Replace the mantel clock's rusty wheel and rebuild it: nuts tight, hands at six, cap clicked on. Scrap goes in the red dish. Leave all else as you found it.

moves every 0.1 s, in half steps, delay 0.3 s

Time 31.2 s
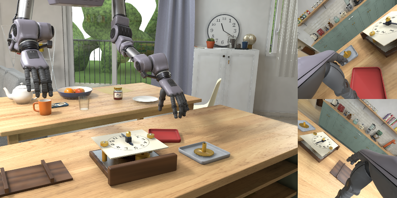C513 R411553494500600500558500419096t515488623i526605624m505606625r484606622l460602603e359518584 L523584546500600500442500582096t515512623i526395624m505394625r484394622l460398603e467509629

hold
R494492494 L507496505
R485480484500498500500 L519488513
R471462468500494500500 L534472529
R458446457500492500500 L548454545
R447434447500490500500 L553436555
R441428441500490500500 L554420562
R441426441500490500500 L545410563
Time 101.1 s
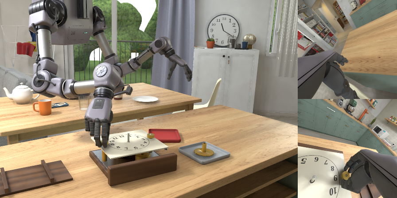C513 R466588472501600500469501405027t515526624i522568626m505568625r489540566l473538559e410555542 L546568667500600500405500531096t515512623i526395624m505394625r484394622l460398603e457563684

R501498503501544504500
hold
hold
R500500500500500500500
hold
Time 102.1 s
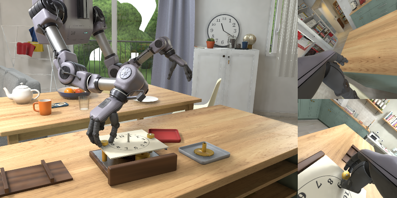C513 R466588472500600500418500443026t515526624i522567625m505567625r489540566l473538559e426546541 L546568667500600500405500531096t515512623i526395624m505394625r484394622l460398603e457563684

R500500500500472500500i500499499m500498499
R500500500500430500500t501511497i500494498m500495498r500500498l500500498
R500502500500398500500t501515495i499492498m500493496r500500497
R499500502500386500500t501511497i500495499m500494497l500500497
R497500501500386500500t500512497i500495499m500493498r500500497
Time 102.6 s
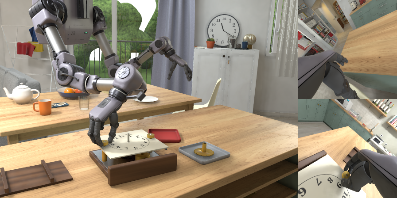C513 R466588472500600500433500426019t515529624i522563624m505564625r489540565l473538559e420551542 L546568667500600500405500531096t515512623i526395624m505394625r484394622l460398603e457563684

R498500499500384500500t500514495i500494498m500493497r500500497l500500498
R498500499501384498500t500517495i499493498m500492497l500500498
R498500499501384498500t500520493m500491496r500500497l500500498
R498498499501384498500l500501498
R496500499501384498500r500501497l500501498
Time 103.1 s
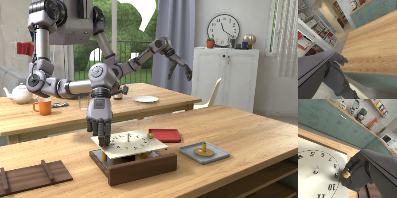C513 R467589472499600500528500404016t516530624i522561624m505562625r489540561l473538555e389555536 L546568667500600500405500531096t515512623i526395624m505394625r484394622l460398603e457563685

R497500497503386499500i499493498l500501498
R498498495503394499500
R498498495501400498500t499518494r500501499l500501498
R498500495501402498500
R500500494500402500500
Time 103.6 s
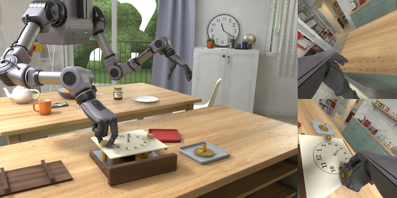C513 R466589473499600500596501472016t516531624i522561625m505563624r488541557l473539552e373538520 L546568667500600500405500531096t515512623i526395624m505394625r484394622l460398603e457563684

R500498494500404500500
R501498496503418499500
R501498496503452499500
hold
hold
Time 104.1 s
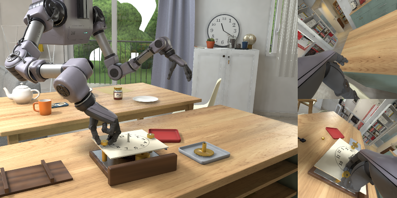C513 R466588473500600500586500551016t516531624i522561625m505563624r488542556l472540551e392534516 L546568667500600500405500531096t515512623i526395624m505394625r484394622l460398603e457563684

hold
R501500498500500500500
hold
Rt498518494m500492497r500501499
hold
Rt498514496i500494498m500493498
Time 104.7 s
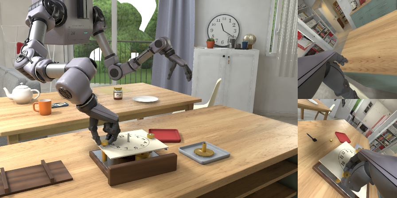C513 R465588473500600500581500558016t516531624i522561625m505563625r488542556l472540551e395534516 L546568667500600500405500531096t515512623i526395624m505394625r484394622l460398603e457563684

R503498497500504500500t500505499i500498499m500497499r500499501
R506498496499512502500t501500500i500501500m500500499
R504500495499540502500t501500500
R502500494500572500500t500500499i500501500m500501500
R499500497500592500500t499500499
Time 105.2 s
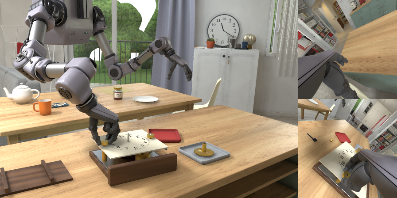C513 R465588473500600500582500557018t515530624i522562625m505563625r488542556l472540551e394534517 L546568667500600500405500531096t515512623i526395624m505394625r484394622l460398603e457563684

R500500500500598500500t500499500i500501500m500503501
R503500503501600498500t500498500m500502500
R504500501499602497500
R502500501499606497500
R503500499499610497500i500501500m500501500r500499503l500499503
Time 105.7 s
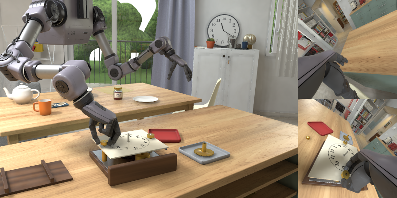C513 R466588472498600500600502492023t516527624i522565625m505566625r488542557l472540551e374536519 L546568667500600500405500531096t515512623i526395624m505394625r484394622l460398603e457563684

R501502498498616499500i500502500r500499505l500499504
R501502498499616502500r500499505l500499504
R501502498499614502500t500500501m500501500l500499503
R501500498499614502500r500499503l500499503
R500500500499616502500l500499503
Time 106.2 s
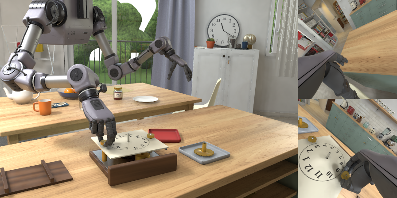C513 R466588472501600500552500414025t516526623i522567625m505567625r488541560l473539554e383552533 L546568667500600500405500531096t515512623i526395624m505394625r484394622l460398603e457563684

R502500501501614503500r500500502
R502500501501614504500
R502500501501612504500t499500500r500500501l500500501
R501498503501578504500
R499498502501536503500i500501500r500500501
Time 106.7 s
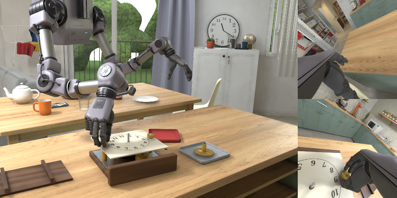C513 R466588472502600500456501410026t516526624i522567625m505568625r489540564l473537558e414553542 L546568667500600500405500531096t515512623i526395624m505394625r484394622l460398603e457563684

hold
Rr500500501
Rt500501500
Rt500505500i500496500m500496500
R497502501500498500500t500505500
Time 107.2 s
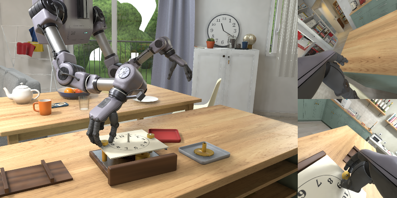C513 R466588472500600500421500439027t515526624i522568625m505568625r489540565l473537559e425547541 L546568667500600500405500531096t515512623i526395624m505394625r484394622l460398603e457563684

R497502501500496500500t500505500i500496500m500496500
R498502499500492500500t500499500i500496500m500496500
R500500500500462500500i500496500m500501500
R500500500500422500500i500495500m500501500
R497502503500398500500t500506499i500499500m500498500
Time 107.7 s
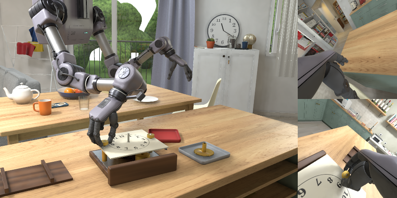C513 R466588472500600500422500437020t515529625i522564625m505564625r489540566l473537559e424548542 L546568667500600500405500531096t515512623i526395624m505394625r484394622l460398603e457563684

R497500501500392500500t501516496i500495498m500493498r500500498l500500499
R501500503500386500500t502523492i499490496m500490496r500500497l500500497
R500500500500388500500t502524492i499488496m500490496
R498498499501390498500r500500497
R500498500501388498500i499488496m500490496r500500497l500500498
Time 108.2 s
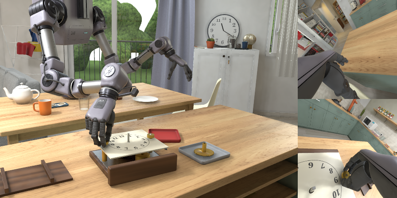C513 R466589472499600500485500401018t515530625i522563626m505563625r489540565l473538558e399556540 L546568667500600500405500531096t515512623i526395624m505394625r484394622l460398603e457563684

R500498500501388498500l500500498
R500498500501388498500r500500497l500500498
R498498499503390499500l500501498
R499498497503396499500
R499498497503402499500r500501498l500501498
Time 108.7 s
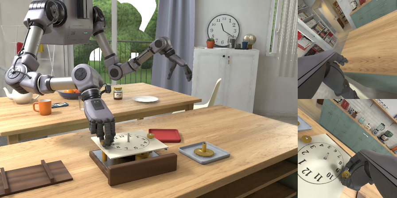C513 R466589473499600499574500433017t515531624i522563625m505563625r489540560l473538555e374544525 L546568667500600500405500531096t515512623i526395624m505394625r484394622l460398603e457563684

R499498497503404499500
R499498497503404499500
R501498498503410499500r500501499l500501499
R501498498501414498500
R501498498500418500500
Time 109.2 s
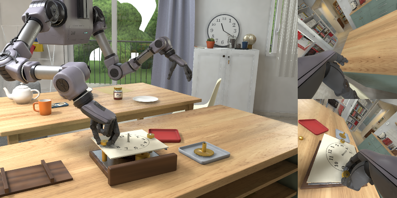C513 R466589472499600499599501516016t516531624i522563625m505563625r488541557l473539552e382535517 L546568667500600500405500531096t515512623i526395624m505394625r484394622l460398603e457563684

R500496500502440501500t501521493r500501499l500501500
R502494501501468503500
R500494500
hold
hold
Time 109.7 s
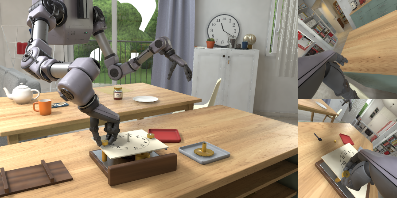C513 R466588472501600500569499572016t515531624i522563625m505563625r488542556l472540551e405531517 L546568667500600500405500531096t515512623i526395624m505394625r484394622l460398603e457563684

hold
R500498500
R500492500
R500484500
R499476497500506500500
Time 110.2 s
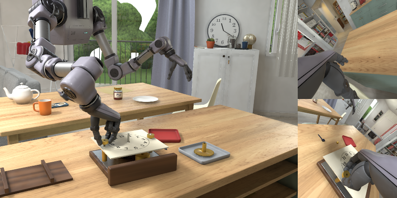C513 R466588472500600500568500573016t514531624i522563625m505563625r488543556l472540551e405531517 L546568667500600500405500531096t515512623i526395624m505394625r484394622l460398603e457563684

R498470495500516500500
R492474487500536500500
R488480479501554498500
R486488474501566498500
R487494472500572500500
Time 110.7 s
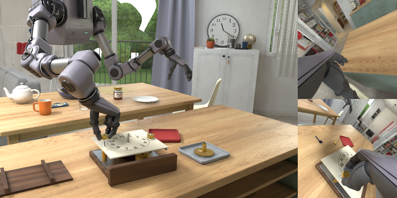C513 R465582471499600499577501564016t514531624i522563625m505563625r488543556l472540551e398531515 L546568667500600500405500531096t515512623i526395624m505394625r484394622l460398603e457563684

R487500472500578500500
R485506471501578498500
R485514471501578498500
R485522469499576497500
R487534472498574499500
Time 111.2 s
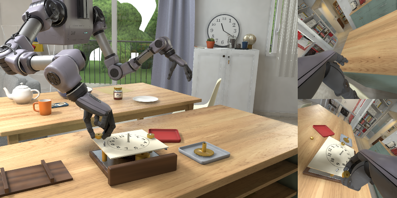C513 R461581464499600500600501506016t514531624i522563625m505563625r488543556l472540551e376528513 L546568667500600500405500531096t515512623i526395624m505394625r484394622l460398603e457563684

R487546472498570499500t503521492m500489495
R488566474498566499500
R491580478498558499500
R493588485498542499500
R496580492497522501500
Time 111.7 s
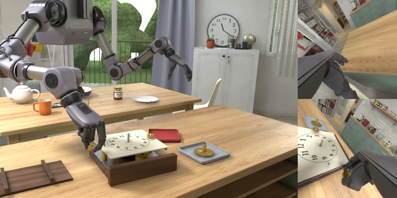C513 R458590457500600501584500446016t514531624i522563625m505563625r488543556l472540551e372535518 L546568667500600500405500531096t515512623i526395624m505394625r484394622l460398603e457563684

R497562497499510502500
R499542497
R501520498
R500506500
hold
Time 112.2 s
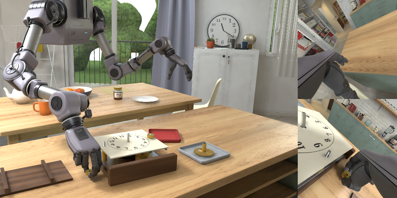C513 R457608455500600501571500429016t515531624i522563625m505563625r488543556l472540551e381547527 L546568667500600500405500531096t515512623i526395624m505394625r484394622l460398603e457563684

hold
Rt502516496i499490497m500492497
R500500500500498500500t501505499i500497499m500497499
Rt500499500i500501500m500501500
R500500500500500500500
Ri500501500m500501500
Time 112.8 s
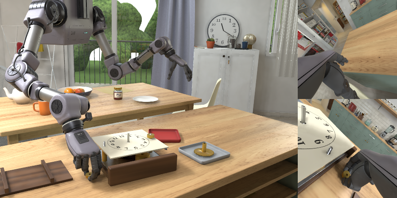C513 R457609455500600500571500429017t515530624i522563625m505563625r488543556l472540551e381547527 L546568667500600500405500531096t515512623i526395624m505394625r484394622l460398603e457563684

Rt500500499i500501500m500501500
R500500500t500498500i500503500m500503500
R500496500t500494500i501507500m500507500r500499503l500499502
R500482500t500494500i501507500r500499505l500499504
R500462500t500496500i500504500m500503500r500499505l500499504
